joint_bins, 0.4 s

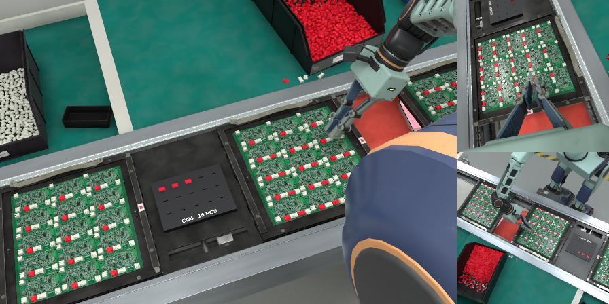R joints 2 49 0 82 32 64 52, 568 109 74, -15 48 -86, 96 30 0, 8. Torso joints 277. Base. Camera -141 300 898, 62 4 -78, -1 -100 -6

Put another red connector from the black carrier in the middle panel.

130 131 128 126 128 128 126 11 128 128 128 128
